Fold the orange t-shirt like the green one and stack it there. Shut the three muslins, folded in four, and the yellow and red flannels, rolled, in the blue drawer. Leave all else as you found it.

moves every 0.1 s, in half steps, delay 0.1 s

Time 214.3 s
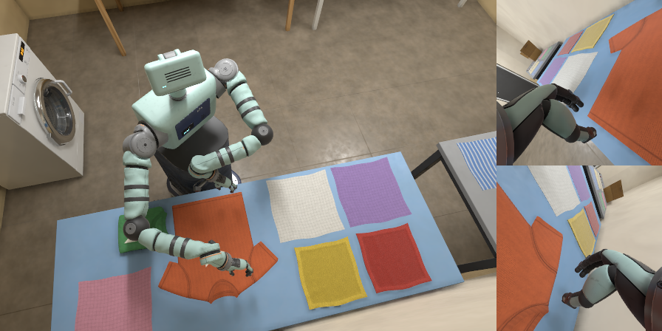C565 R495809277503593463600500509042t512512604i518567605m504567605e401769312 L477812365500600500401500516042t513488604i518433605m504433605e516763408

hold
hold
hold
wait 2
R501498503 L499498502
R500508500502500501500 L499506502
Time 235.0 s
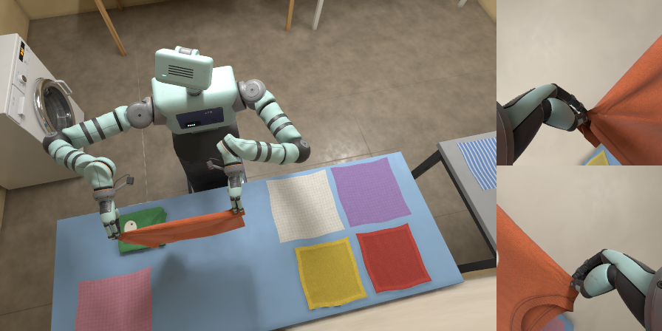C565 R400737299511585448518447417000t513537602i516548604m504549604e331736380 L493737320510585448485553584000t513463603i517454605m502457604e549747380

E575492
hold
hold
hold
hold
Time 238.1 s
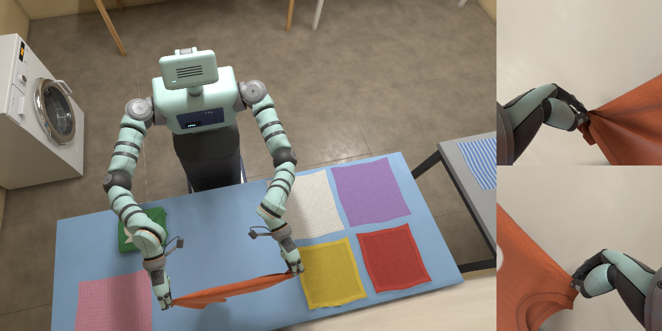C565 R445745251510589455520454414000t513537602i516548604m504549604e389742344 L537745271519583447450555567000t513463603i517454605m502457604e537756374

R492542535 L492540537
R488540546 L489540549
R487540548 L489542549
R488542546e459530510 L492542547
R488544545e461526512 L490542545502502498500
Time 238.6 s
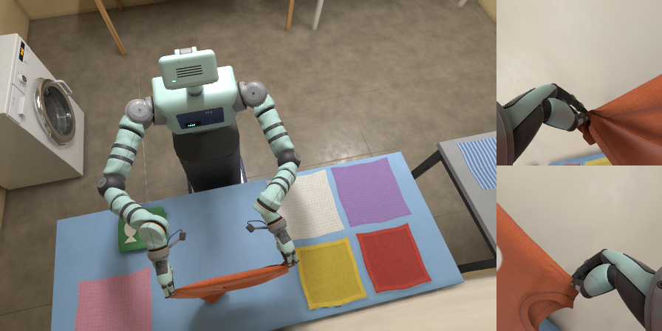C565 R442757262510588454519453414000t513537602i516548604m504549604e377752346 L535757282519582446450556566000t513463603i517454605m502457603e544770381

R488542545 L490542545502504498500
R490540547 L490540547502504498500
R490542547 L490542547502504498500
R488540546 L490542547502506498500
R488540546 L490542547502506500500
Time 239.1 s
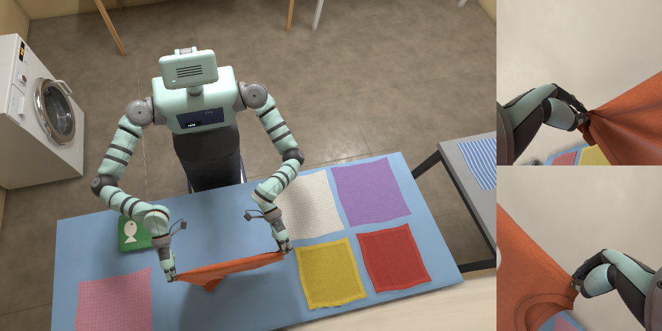C565 R440769274510588454519453414000t513537602i516548604m504549604e367760350 L532770294518582446454555569000t513463603i517454605m502457603e551780390

R490542545 L490540545504504501500
R490542545 L490542545504504499500
R490542545 L490542545502506498500
R490542545 L492542545502506498500
R491542543 L492542545502506498500
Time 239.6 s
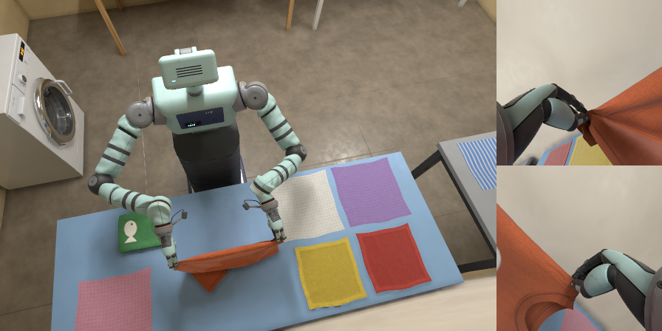C565 R437782286510588454519453414000t513537602i516548604m504549604e360768355 L530782306516583447458554573000t513463603i517454605m502457603e555789401

R491544543e480522518 L491542543504506499500e519514535
R490544545 L491542543504506499500e519510533
R491542543 L491542543504506499500
R489542543 L491542543502506498500
R488542545 L491542543502506498500
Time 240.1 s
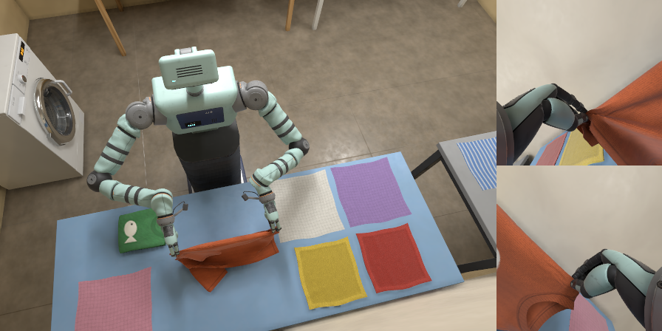C565 R434795297510588454519453414000t513537602i516548604m504549604e354775361 L527795318514585449463553577000t513463603i517454605m502457603e560794412

R490542545 L490542545504506499500
R490542545 L490542545504506499500
R490544545 L491542543504506499500
R491544543e487520524 L491542543504506499500
R491542543 L490542545504506499500
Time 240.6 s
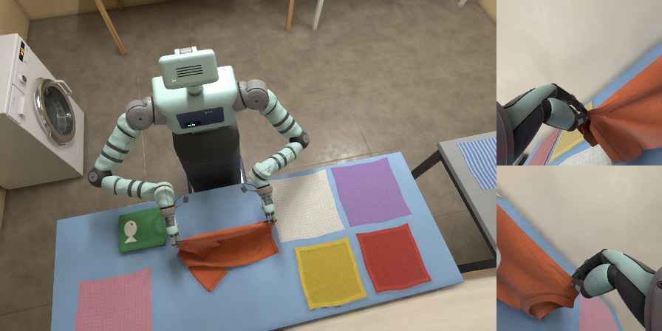C565 R432807309510588454519453414000t513537602i516548604m504549604e350783369 L524807330512586451469550581000t513463603i517454605m502457603e561799424

R491542543502500500500 L491542543504506499500
R490542545 L493542543504506499500
R490542545502500500500 L490542545504506499500
R490542545504500501500 L490542545504506499500
R490540545504500501500e489514524 L490542545504506499500
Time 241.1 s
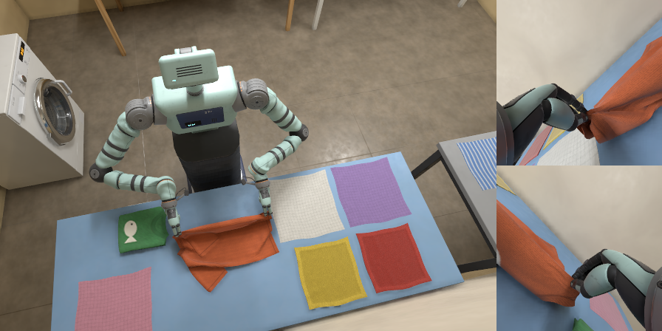C565 R429820321510589456520455413000t513537602i516548604m504549604e347790377 L521820342511588454474547584000t513462603i517454605m502457603e562802436

R488540545504500501500 L490540545505506497500
R488540545 L490538545507506497500
R490538545504500501500 L490536545506506499500e498506538
R492528537 L492528537506504499500e497506534
R494518527 L494520527
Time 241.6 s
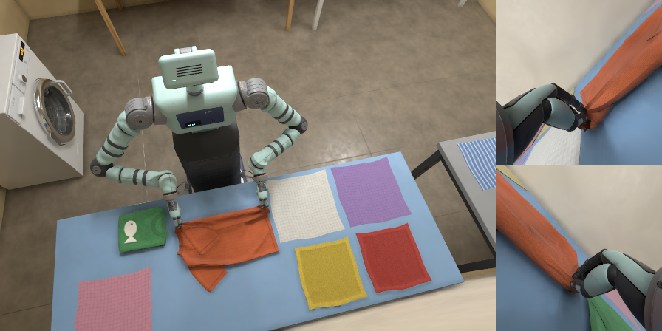C565 R426830333509590458520457412000t513537602i516548604m504549604e344794385 L519830354510590458479543588000t513462603i517454605m502457604e562804447

R497508516 L497510516502502500500
hold
hold
hold
hold
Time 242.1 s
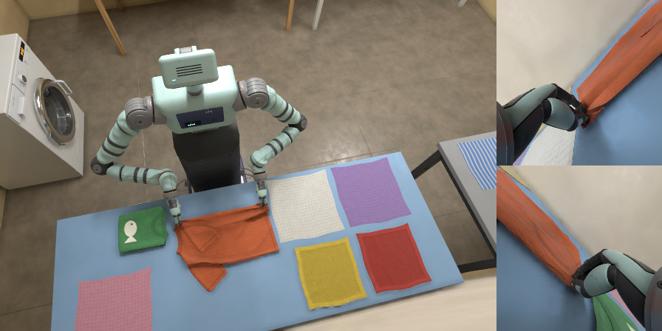C565 R426832335509591459520458412000t513537602i516548604m504549604e343794386 L518832355509591459480542588000t513462603i517454605m502457603e562804448

hold
R498498502 L498496502
hold
R498498500
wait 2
R497498512 L498498510
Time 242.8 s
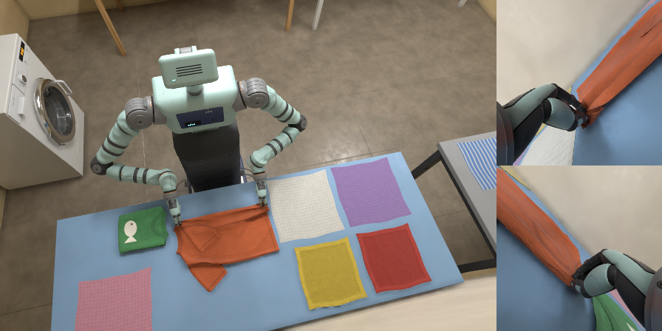C565 R426832334509591459520458412000t513537602i516548604m504549604e343794386 L518832355509591459480542588000t513462603i517454605m502457603e562804448

R496498520502500500500 L496500520502500500500
R495498523 L495500523
R495500523 L495500522
R495500522502500500500e495500505 L498500520
R496500520e495498503 L498500520502500500500t504474485
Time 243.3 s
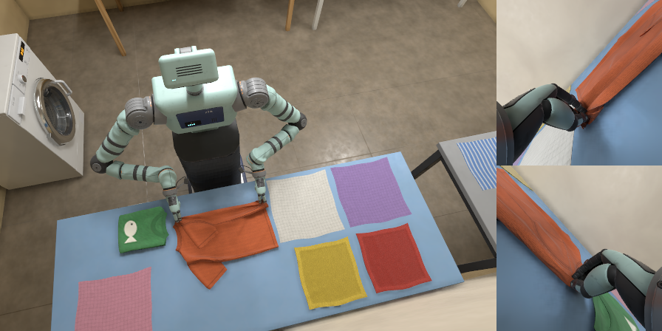C565 R425832339509591460520459411000t513537602i516548604m504549604e342795389 L517833360509591459480541589000t513462603i517454605m502457603e562804452

R497498514t503516492i501487494m499495497 L497498514t502483491i499514493m502503498
Rt501499500i501499499m499503500 Lt500501499i500500498m501494500
Rt500486502i501508501m499508501 Lt500515502i500490500m500487502
Rt499483502i499510501m500509501 Lt500518502i501489500m501486502
Rt499483502i500510501m500507501 Lt500519502i501489501m501488502
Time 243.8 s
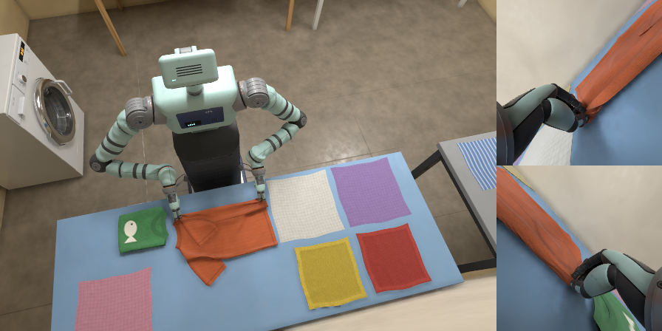C565 R424833341509591460520459411008t513531603i518551605m503553605e341794390 L517833362509591460480541589007t513468603i517449605m502449605e562804453

Rt500492501i500504500m500503500 Lt500508500i500495500m501495500
Rt500498500 Lt500502500i500499500m500499500
R500498502 Li500501500
Lt500501501m500501500
hold
Rt500500501
hold
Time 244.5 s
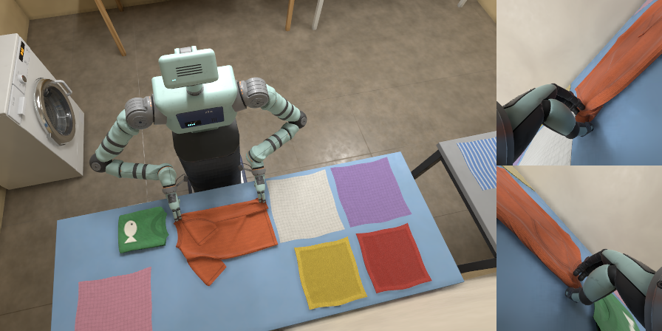C565 R424833341509591460520459411024t512521605i518558605m503558605e341794390 L517833362509591460480541589024t513479604i518442605m503442605e562804453

R500496502t500499501i500501500 Lt499502500i500499500m500499500
R499486504502500500500 L499488504
R499474506t501497500i500502500m500502500 L499474506502500500500t499504500i500498500m500498500
R498456508503500503500 L501456506506500501500t500502500
R501444504507500504500t500498499i500502500m500502500 L501446504508500502500i500498500m500498500
R506444493508500502500e506484471 L503446495508500500500
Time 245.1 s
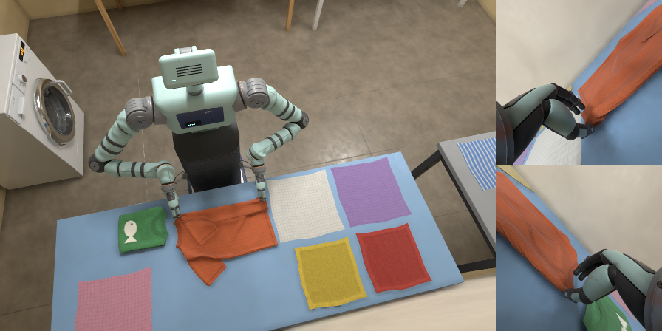C565 R424824342508593464521463409028t513519605i518560605m503560605e341793388 L517825363508593464479537591029t512482605i518440605m503440605e565801449

R511448480508498502500t500499500m500501500 L506452483508500500500t500501500
R513454466508498502500t500499500i500501500m500501500 L507458475508498502500m500499500
R517460459508498502500m500501500 L509466469508498502500i500499500e504490454
R520468455506496501500t500499500 L510472463506498501500
R520472453506496501500 L510476461504498501500
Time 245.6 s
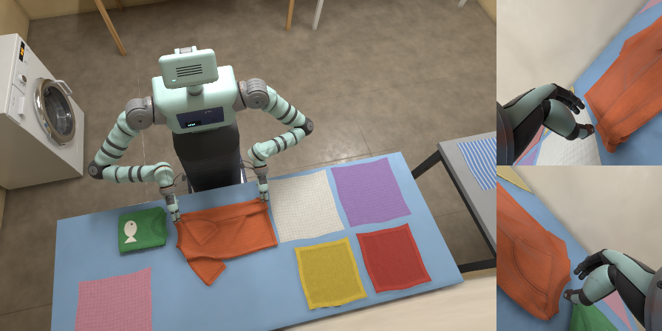C565 R428813333507595471523470407031t513518604i518561605m503561605e346788377 L519815356507595471478530593031t512482604i518439605m503439605e567797436

R521478451504498501500 L509482459504498501500
R521482451504496501500 L511488459504498501500
R517486461e517482471 L509492467503498503500
R510492473502498500500 L505494478
R505494487 L502494490
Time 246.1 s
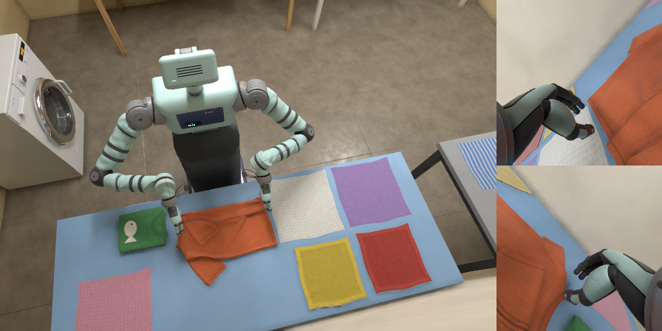C565 R433810321506597475526474407031t513517604i518561605m503561605e351784369 L522813346506597475476526594031t512482604i518438605m503439605e567795428

hold
hold
hold
hold
L501496496498498500500
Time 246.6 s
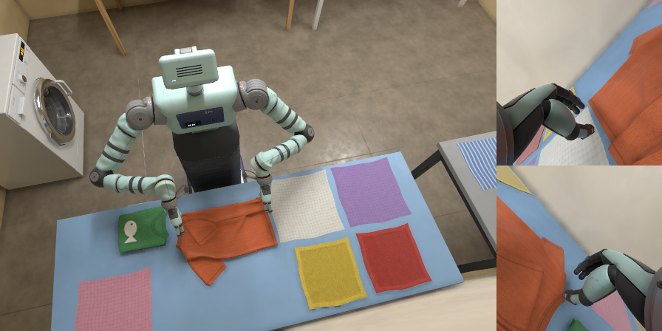C565 R433810321507597475526474407031t513517604i518561605m503561605e351784369 L522812345506596474476526593031t512482604i518438605m503439605e567795428

R500498502 L505488487492498498500
L512476474482498496500
L517462461473496494500e499498496
L521450449462496494500e502494492
L523436440453498492500e502496492
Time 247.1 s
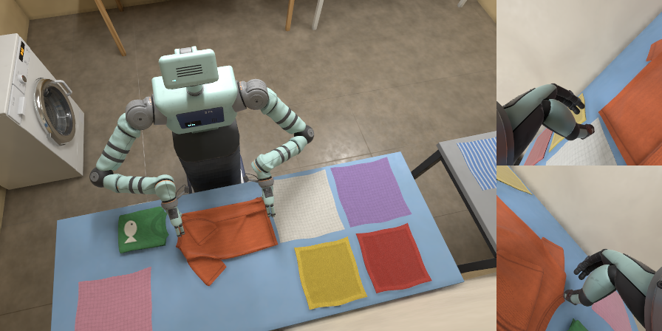C565 R433810321507597475526474407031t513517604i518561605m503561605e351784369 L526804336511589456475545586031t512482604i518438605m503439605e567794426

L522422437447502489500e498498491
L517410438442506483500e498498491
L510404443439512479500e498498489
L498402451438520474500e499498487
L483404457441528471500e497496487
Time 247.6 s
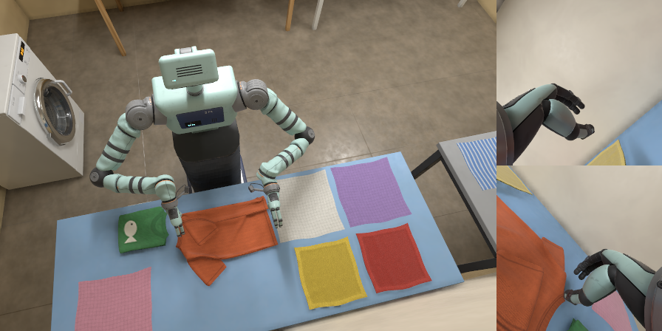C565 R433810321507597475526474407031t513517604i518561605m503561605e351784369 L529779318516552416492586551031t512483604i518438605m503439605e567793423

L464418468449538469500e497496485
L443440480460548467500e498494483
L425470488476558470500e496494481
L411502497497566475500e495490476
L409534505519566480500e495490474
